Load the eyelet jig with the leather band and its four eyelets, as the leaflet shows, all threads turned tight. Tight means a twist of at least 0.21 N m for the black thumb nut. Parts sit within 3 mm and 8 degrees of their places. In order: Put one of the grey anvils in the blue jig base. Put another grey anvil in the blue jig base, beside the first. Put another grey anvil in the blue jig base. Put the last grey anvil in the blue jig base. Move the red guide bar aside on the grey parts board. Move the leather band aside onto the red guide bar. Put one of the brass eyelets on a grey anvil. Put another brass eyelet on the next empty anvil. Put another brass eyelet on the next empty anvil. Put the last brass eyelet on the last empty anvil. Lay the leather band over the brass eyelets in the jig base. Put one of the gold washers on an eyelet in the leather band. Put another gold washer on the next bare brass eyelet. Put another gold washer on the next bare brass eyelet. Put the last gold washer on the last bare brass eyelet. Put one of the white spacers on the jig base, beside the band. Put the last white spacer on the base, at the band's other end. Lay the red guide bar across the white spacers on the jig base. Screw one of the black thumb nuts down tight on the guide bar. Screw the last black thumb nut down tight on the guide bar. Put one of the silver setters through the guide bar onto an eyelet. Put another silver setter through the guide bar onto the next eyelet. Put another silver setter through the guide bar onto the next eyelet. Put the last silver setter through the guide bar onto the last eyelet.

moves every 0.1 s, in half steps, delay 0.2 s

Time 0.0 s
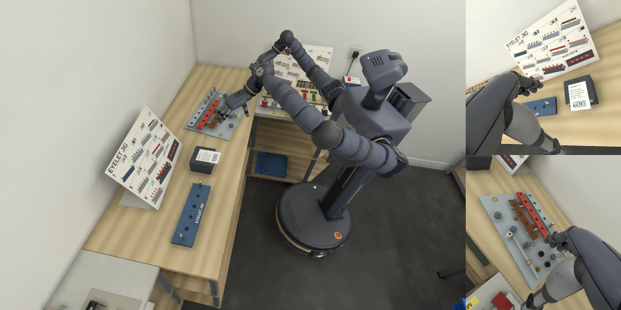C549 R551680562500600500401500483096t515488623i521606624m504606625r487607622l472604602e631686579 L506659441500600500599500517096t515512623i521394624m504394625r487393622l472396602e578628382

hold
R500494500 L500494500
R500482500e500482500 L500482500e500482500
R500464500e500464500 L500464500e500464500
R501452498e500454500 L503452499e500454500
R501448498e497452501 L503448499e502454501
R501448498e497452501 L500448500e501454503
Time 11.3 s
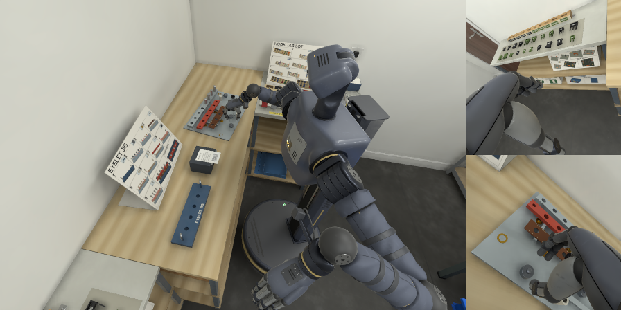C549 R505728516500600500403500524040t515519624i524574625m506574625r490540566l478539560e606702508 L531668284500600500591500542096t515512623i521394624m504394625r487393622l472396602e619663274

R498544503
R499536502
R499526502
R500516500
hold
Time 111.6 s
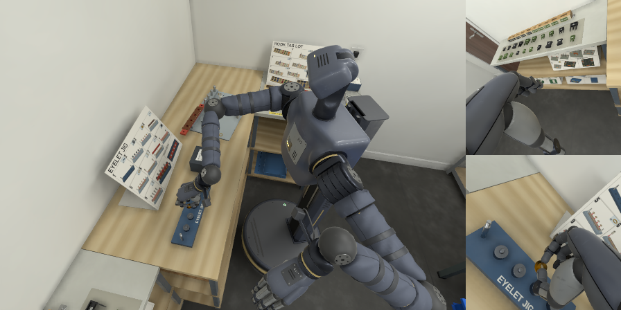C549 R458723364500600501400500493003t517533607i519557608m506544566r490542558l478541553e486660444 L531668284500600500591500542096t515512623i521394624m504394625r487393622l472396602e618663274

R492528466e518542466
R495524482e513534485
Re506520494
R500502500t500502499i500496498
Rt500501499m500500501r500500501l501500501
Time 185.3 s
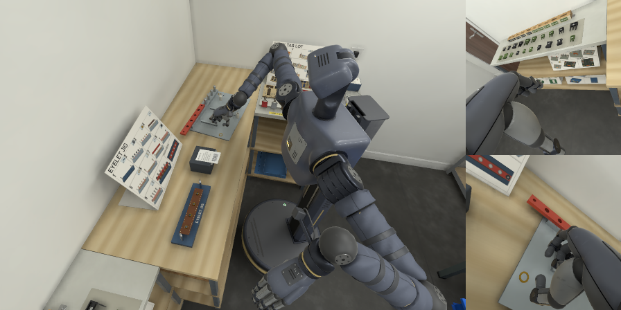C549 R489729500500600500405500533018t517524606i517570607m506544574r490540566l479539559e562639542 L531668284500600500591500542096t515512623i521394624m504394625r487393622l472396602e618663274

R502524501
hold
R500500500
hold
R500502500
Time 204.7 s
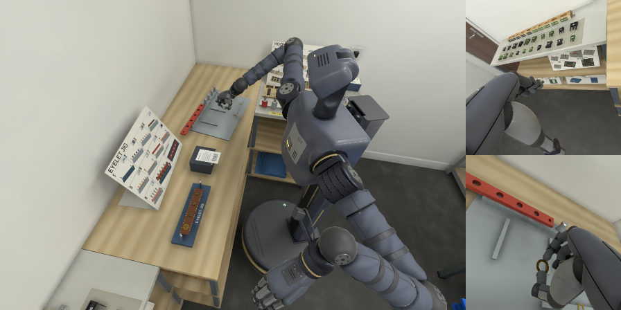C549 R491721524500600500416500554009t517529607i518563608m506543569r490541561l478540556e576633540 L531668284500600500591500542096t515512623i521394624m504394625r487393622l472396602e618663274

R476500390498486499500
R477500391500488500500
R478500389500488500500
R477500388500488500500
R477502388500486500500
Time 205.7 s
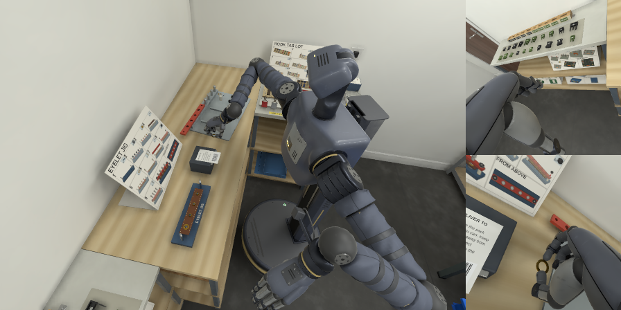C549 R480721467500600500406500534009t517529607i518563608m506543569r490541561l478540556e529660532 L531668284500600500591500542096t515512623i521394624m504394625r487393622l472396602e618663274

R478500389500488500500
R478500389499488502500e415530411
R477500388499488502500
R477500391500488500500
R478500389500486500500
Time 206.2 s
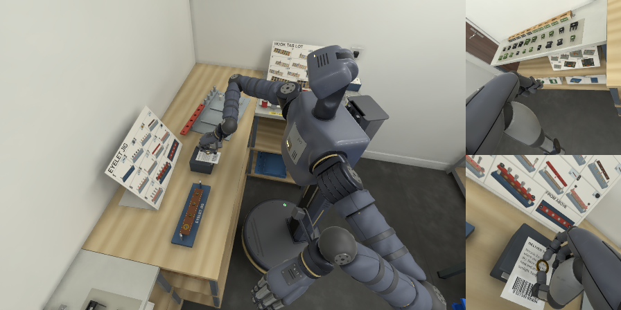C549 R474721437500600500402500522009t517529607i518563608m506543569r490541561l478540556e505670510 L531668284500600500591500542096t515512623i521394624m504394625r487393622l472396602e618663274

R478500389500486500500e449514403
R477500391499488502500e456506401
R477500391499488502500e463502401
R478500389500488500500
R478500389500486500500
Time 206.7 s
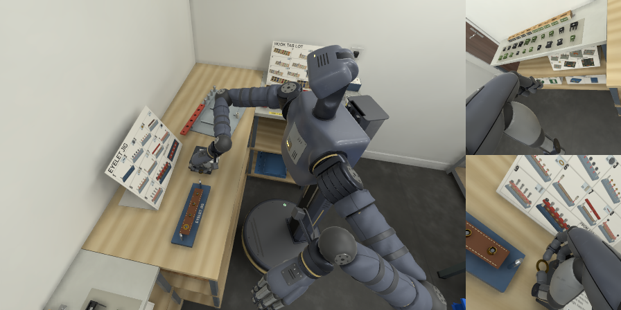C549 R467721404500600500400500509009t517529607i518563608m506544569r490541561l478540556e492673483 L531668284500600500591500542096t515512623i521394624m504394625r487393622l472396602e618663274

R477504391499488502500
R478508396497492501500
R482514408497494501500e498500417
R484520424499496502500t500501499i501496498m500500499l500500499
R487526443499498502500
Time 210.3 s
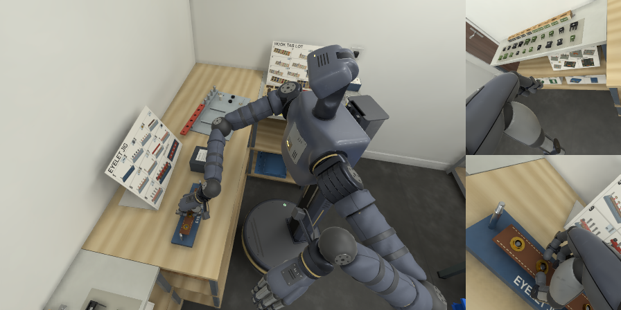C549 R459739367500600500400500499016t517525607i517568608m506543568r490541561l478540555e492682448 L531668284500600500591500542096t515512623i521394624m504394625r487393622l472396602e618663274

Rr500499503
Rm500500503r500500502l500500502
Rr500500502l500500502
hold
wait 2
R500496500e496492499
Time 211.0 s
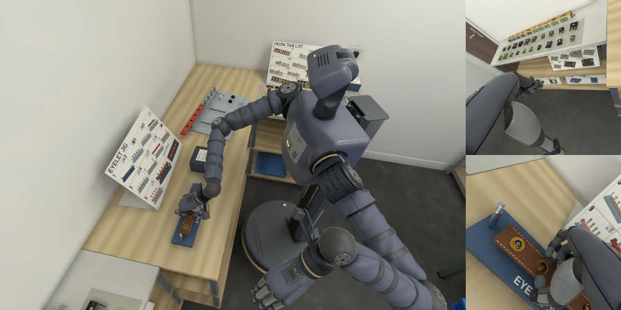C549 R459739367500600500400500499019t516523607i517570608m506543574r490540566l478539559e492682448 L531668284500600500591500542096t515512623i521394624m504394625r487393622l472396602e618663274

R500484500
R499466502
R501454510
R503444524
R506444548500502500500
R509454576500506500500e489480570
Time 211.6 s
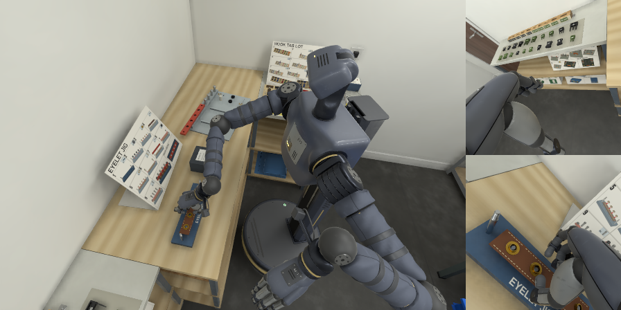C549 R459731368500600500400500499019t517523607i517570608m506543574r490540566l478539559e490677451 L531668284500600500591500542096t515512623i521394624m504394625r487393622l472396602e618663274

R510468596500512500500e494482585
R510480608501516498500e502490590
R512490612501520498500e509498590
R513498613501524498500e516500588
R513500613501526498500e521500587
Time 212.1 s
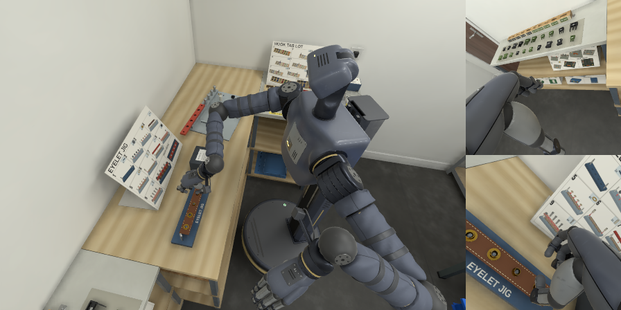C549 R461721391500600500400500509019t516523607i517570608m506543574r490540566l478539559e489674473 L531668284500600500591500542096t515512623i521394624m504394625r487393622l472396602e618663274

R513500613501526498500e527498586
R513502613501526498500e531496586
R513502613501526498500e537494585
R512500612502526501500e541490583
R512500612502526501500e546486582
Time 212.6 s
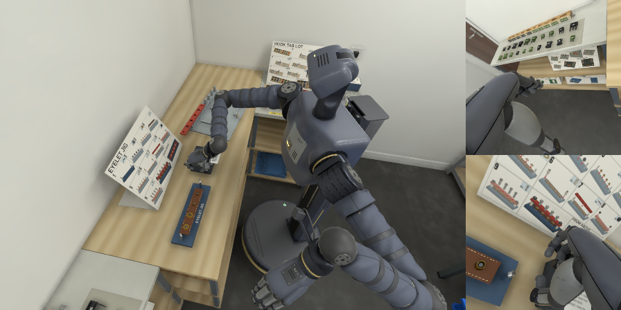C549 R465721424500600499406500534019t516523607i517570608m506543574r490540566l478539559e497673496 L531668284500600500591500542096t515512623i521394624m504394625r487393622l472396602e618663274

R513502613501524498500e553484582
R513500613501524498500e558480578
R513500610500526500500e562476573
R513500610500526500500e565472568
R512500612501526498500e567468565
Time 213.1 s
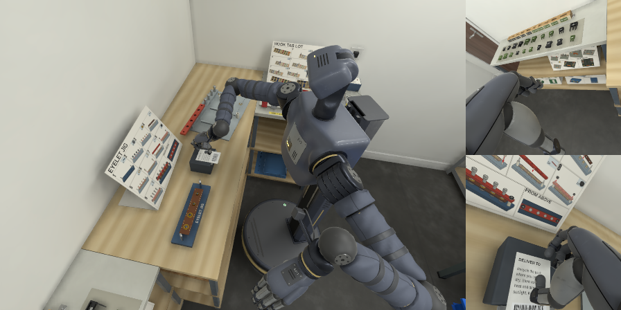C549 R468721454500600500416500555019t516523607i517570608m506543574r490540566l478539559e512668518 L531668284500600500591500542096t515512623i521394624m504394625r487393622l472396602e618663274

R512500612501526498500
R513500610500526500500
R513500610500526500500
R513500613502524501500
R513498613502524501500
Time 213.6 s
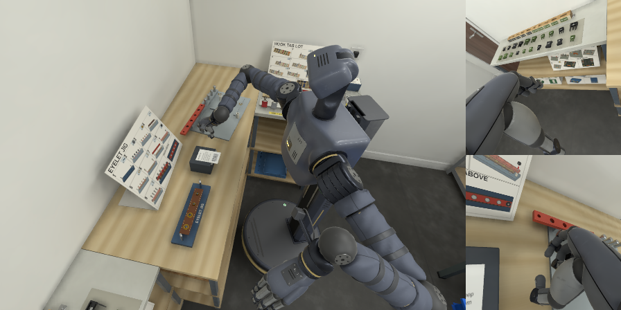C549 R472721484500600499432501573019t516523607i517570608m506543574r490540566l478539559e531659533 L531668284500600500591500542096t515512623i521394624m504394625r487393622l472396602e618663274

R512498612500526500500
R512500612500526500500
R513500610501526498500
R513500610501526498500
R512500612500526500500
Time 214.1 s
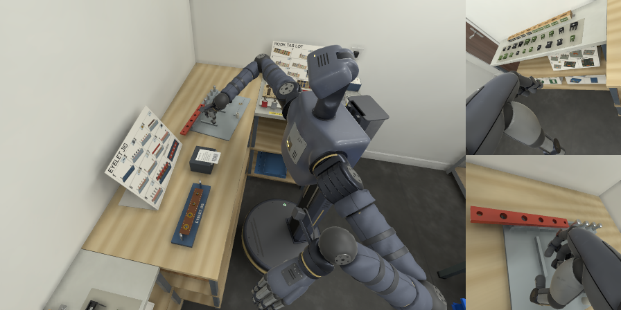C549 R475721514500600500451500587019t516523607i517570608m506543574r490540566l478539559e548649540 L531668284500600500591500542096t515512623i521394624m504394625r487393622l472396602e618663274

R512500612502524501500
R513498610502524501500
R513498610500526500500
R512498612500526500500e519498503
R512500612500526500500e512500501
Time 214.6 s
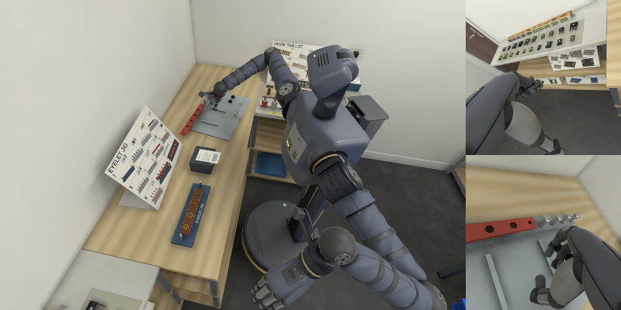C549 R478721541500600500470500596019t516523607i517570608m506543574r490540566l478539559e557643542 L531668284500600500591500542096t515512623i521394624m504394625r487393622l472396602e618663274

R512500612502526501500e504500501
R515500611502526501500
R513500610502524501500
R513504610501524498500
R512510607500520500500
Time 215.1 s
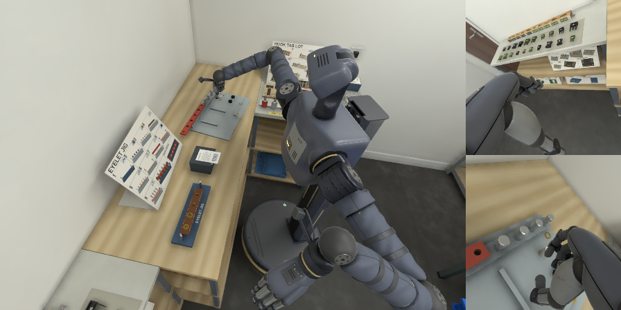C549 R482721574500600500496500600019t516523607i517570608m506543574r490540566l478539559e558643542 L531668284500600500591500542096t515512623i521394624m504394625r487393622l472396602e618663274

R511516602502516501500
R510526589503512499500
R508534570
R505538549502504501500
R503540528
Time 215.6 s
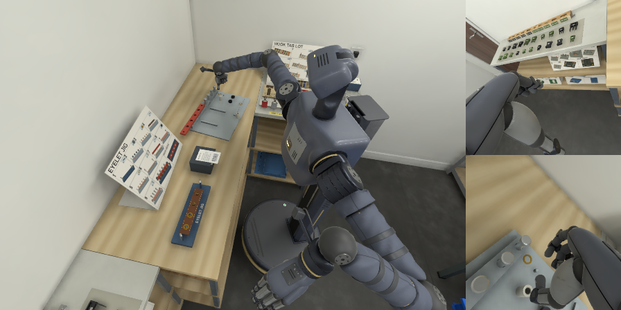C549 R484726597500600499510501600019t516523607i517570608m506543574r490540566l478539559e550649541 L531668284500600500591500542096t515512623i521394624m504394625r487393622l472396602e618663274

R501532513
hold
hold
hold
hold
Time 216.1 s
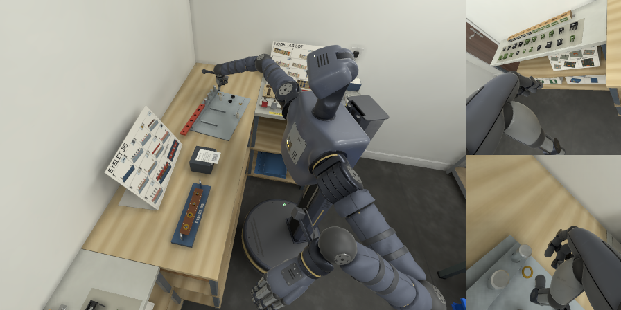C549 R485733603500600500511500599019t516523607i517570608m506543574r490540566l478539559e546652540 L531668284500600500591500542096t515512623i521394624m504394625r487393622l472396602e618663274

R498520499
R498540499
R498552499
R502550501
R502540501
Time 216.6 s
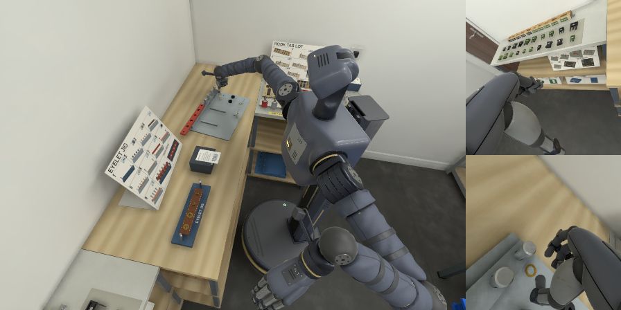C549 R485738603500600500511500599019t516523607i517570608m506543574r490540566l478539559e543655538 L531668284500600500591500542096t515512623i521394624m504394625r487393622l472396602e618663274

R500528500
R500516500
hold
hold
hold
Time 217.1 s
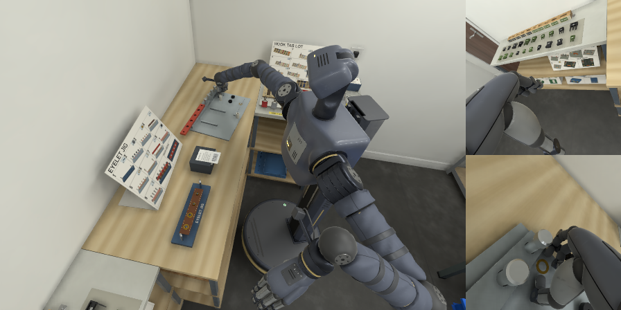C549 R485746603499600500511500599018t517523607i517570607m506543574r490540566l478539559e540659537 L531668284500600500591500542096t515512623i521394624m504394625r487393622l472396602e618663274

Rt501505500i500496501
hold
Ri501495501
Ri500495500
Rt500501500
Rt500502500i500498500
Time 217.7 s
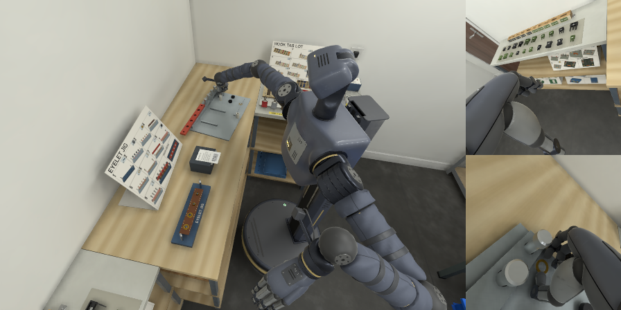C549 R485746603499600500511500599011t517528607i518565608m506543574r490540566l478539559e540659537 L531668284500600500591500542096t515512623i521394624m504394625r487393622l472396602e618663274

Rt500503500
Rt500500499i500498499
Rt500500499m500500498r500501498l501500498
Rt500501499i500496499m500500497r500500497
Ri500497500m500500497l501500497
Rm500500497r500500497
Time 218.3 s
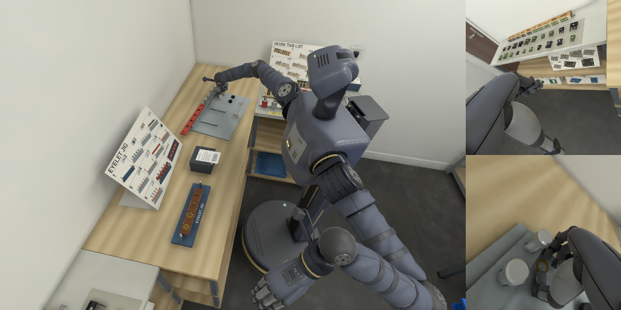C549 R485746603500600500511500599010t517529606i518563607m507543573r490540565l479539558e540659537 L531668284500600500591500542096t515512623i521394624m504394625r487393622l472396602e618663274

hold
R498500499m500500498r500501498l500501499
R498498499
R500494500
R500488500
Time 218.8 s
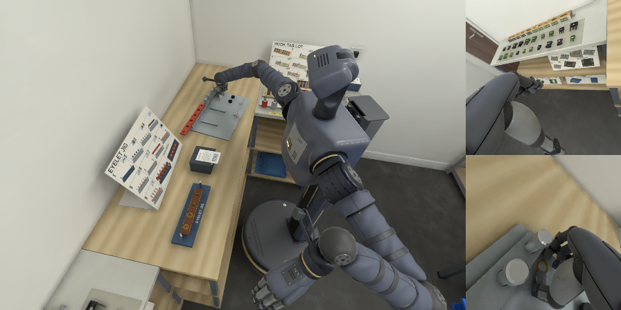C549 R485746603500600500511500599009t518529607i518563608m507543569r490541561l479540556e540659537 L531668284500600500591500542096t515512623i521394624m504394625r487393622l472396602e618663274

R500476500
R501464498
R501452491
R500440483500498500500
R495434465498494499500
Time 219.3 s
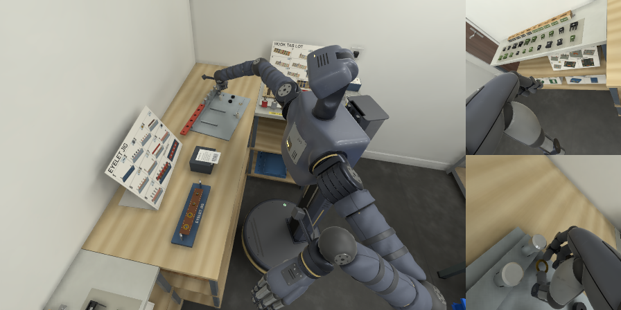C549 R485739602500600500511500599009t518529607i518563608m507543568r490541561l479540555e544654539 L531668284500600500591500542096t515512623i521394624m504394625r487393622l472396602e618663274

R493434442498490499500
R491444420500488500500
R492458405500484500500
R489474394498480499500
R488486388498478499500e527490503
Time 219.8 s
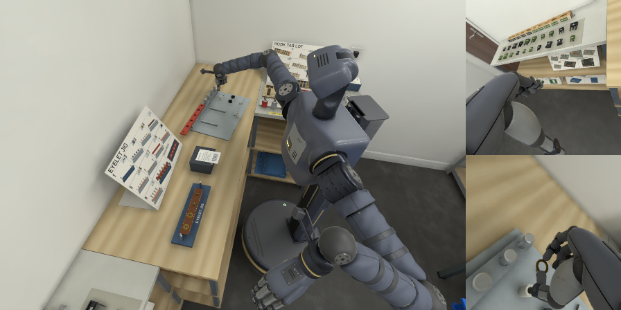C549 R483724588500600501503499600009t518529607i518563608m507543568r490541561l479540555e556644541 L531668284500600500591500542096t515512623i521394624m504394625r487393622l472396602e618663274

R487496387498478499500
R487500387497478501500
R488504388498478499500
R488502388498478499500
R488502388498478499500
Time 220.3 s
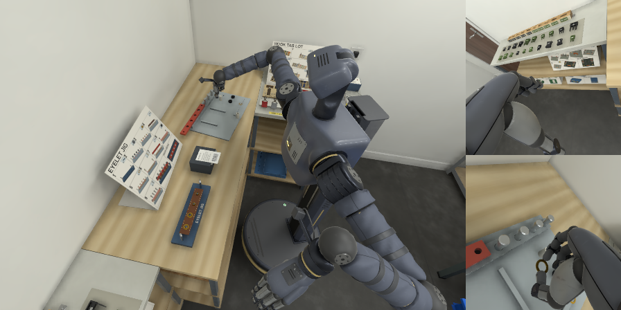C549 R480721559500600500483500599009t518529607i518563608m507543568r490541561l479540555e559642542 L531668284500600500591500542096t515512623i521394624m504394625r487393622l472396602e618663274

R488500388500478500500
R488500388500478500500
R488502388498478499500
R488502388498478499500
R488500388498478499500
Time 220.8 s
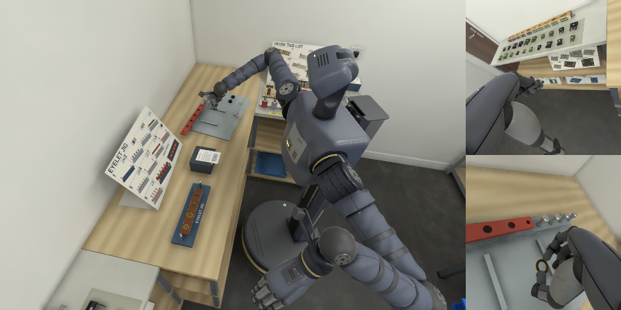C549 R477721529500600501464499593009t518529607i518563608m507543568r490541561l479540555e553646541 L531668284500600500591500542096t515512623i521394624m504394625r487393622l472396602e618663274

R488500388500478500500
R488500388500478500500
R488502388498478499500e433536474
R487500390498478499500e429532469
R488500388499478502500i501496498l500500499
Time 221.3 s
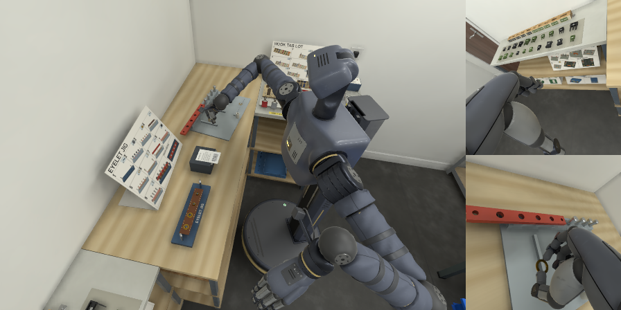C549 R474721499500600501445500584009t518529607i518563608m507543568r490541561l479540555e537656536 L531668284500600500591500542096t515512623i521394624m504394625r487393622l472396602e618663274

R488500388500478500500
R488500388500478500500
R487500390500478500500
R488500388498478499500
R488500388498478499500e432526430
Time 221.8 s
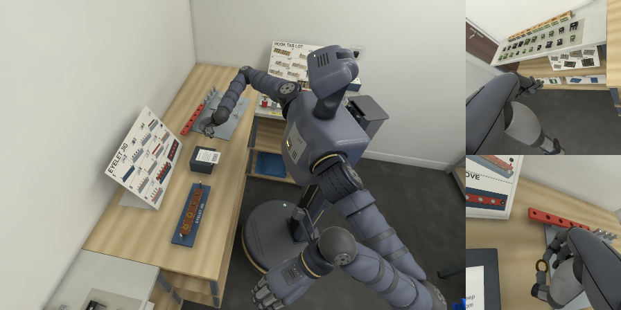C549 R471721466500600500428500569009t518529607i518563608m507543568r490541561l478540555e517666523 L531668284500600500591500542096t515512623i521394624m504394625r487393622l472396602e618663274

R490500390500478500500e433520424
R490502390499478502500e440520421
R488502388499478502500
R488500388500478500500
R488498388500478500500
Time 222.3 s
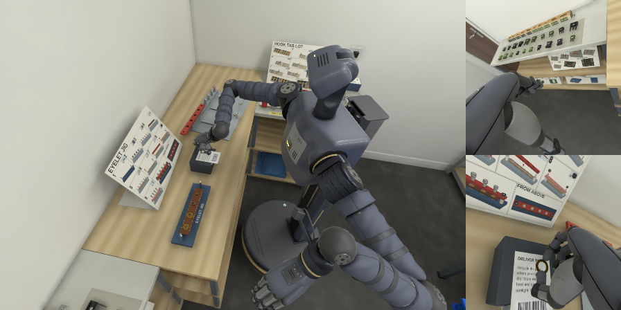C549 R468721436500600500415500553009t518529607i518563608m507543568r490541561l478540555e500673502 L531668284500600500591500542096t515512623i521394624m504394625r487393622l472396602e618663274

R490498390498478499500e463504412
R489500391497478501500e468500411
R489502391499478502500e474502410
R489506391499482502500e479504409
R490510397500486500500e487504409
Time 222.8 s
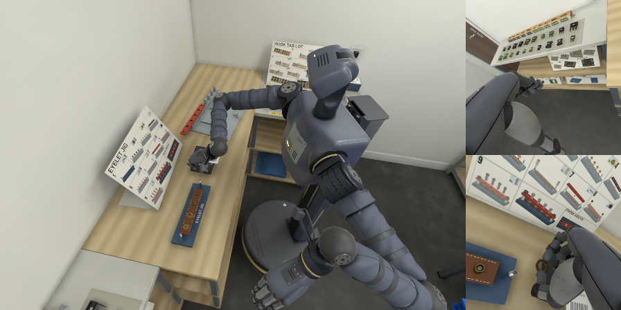C549 R465721406500600500406500535009t518529607i518563608m507543568r490541561l478540555e491675478 L531668284500600500591500542096t515512623i521394624m504394625r487393622l472396602e618663274

R491514410500490500500e493504421
R492518422497492501500
R493524442
R496530463
R498526482
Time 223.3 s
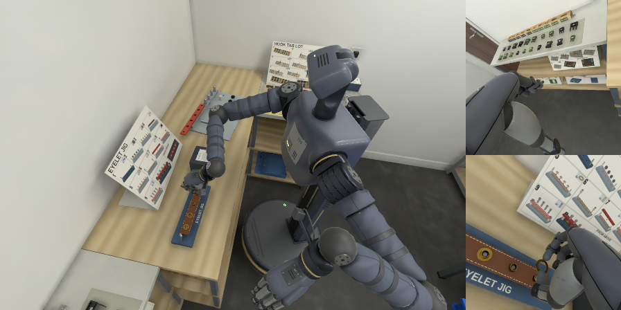C549 R462725384500600500404500527009t518529607i518563608m507543568r490541561l478540555e489677457 L531668284500600500591500542096t515512623i521394624m504394625r487393622l472396602e618663274

hold
R500502500
hold
R502500501
hold
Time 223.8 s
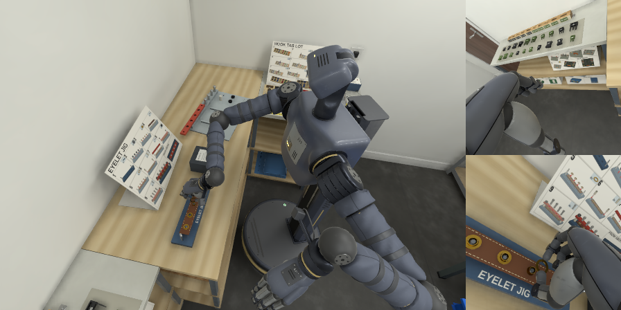C549 R462729380500600499404500527009t518529607i518563608m507543568r490541561l478540555e490678455 L531668284500600500591500542096t515512623i521394624m504394625r487393622l472396602e618663274

R500502500
R499512502
R499522502
R501528503
R501528503
R499524502
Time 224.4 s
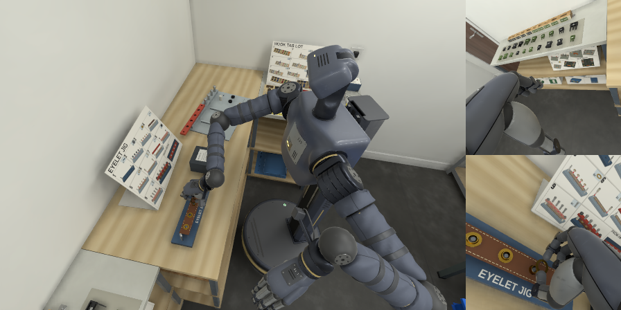C549 R462733381500600499404500527009t518529607i518563608m507543568r490541561l478540555e491680455 L531668284500600500591500542096t515512623i521394624m504394625r487393622l472396602e618663274

R500516500
R501508498
hold
hold
hold
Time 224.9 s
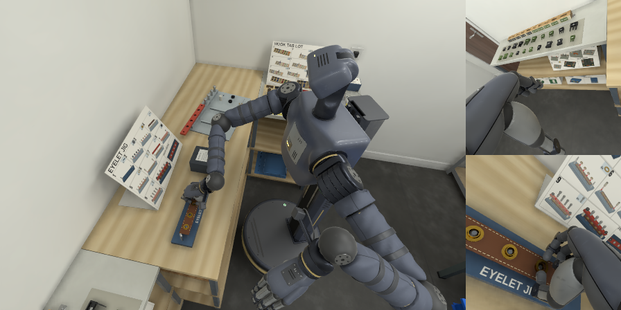C549 R462737381500600499404500527009t518529607i518563608m507543568r490541561l478540555e492682455 L531668284500600500591500542096t515512623i521394624m504394625r487393622l472396602e618663274

R499502502
R499504502
R501506503
R502506501
R500506500
R500504500e498494496
R500502500
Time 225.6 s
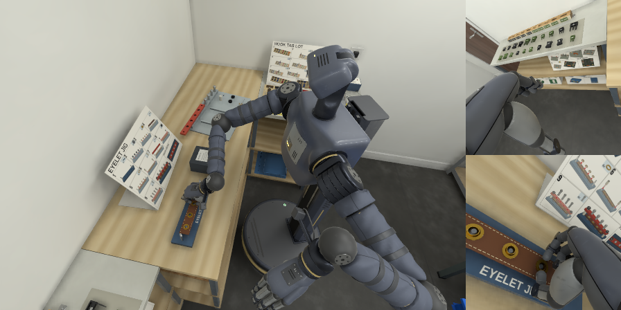C549 R462739381500600500404500527009t518529607i518563608m507543568r490541561l478540555e492683455 L531668284500600500591500542096t515512623i521394624m504394625r487393622l472396602e618663274

hold
hold
Rt499500500i500498499
Rt501500500i500499500
Rt500498500i500502500
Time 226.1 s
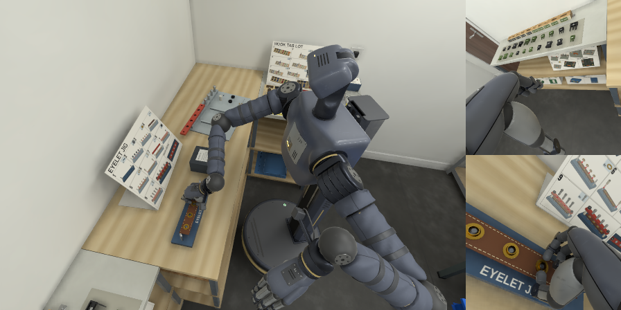C549 R462739381500600499404500527009t517529607i518563608m507543568r490541561l478540555e492682455 L531668284500600500591500542096t515512623i521394624m504394625r487393622l472396602e618663274

Rt500497501i500503500
Rt499495500i499506500m500500501r500500501l500500501
Rt499496500i499506500m500500503r500500502l500500502
Ri499505500m500500504l501499503
Rm500500504r500500502l501499503
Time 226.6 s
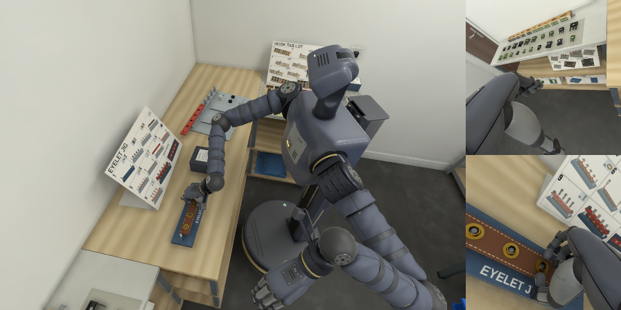C549 R462739381500600499404500527016t517524607i517568608m507543569r490541562l478540556e492682455 L531668284500600500591500542096t515512623i521394624m504394625r487393622l472396602e618663274

Ri500502500r500500502
Rm500500502r500500502l500500502
Rr500500502
Ri500499500
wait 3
R500496500
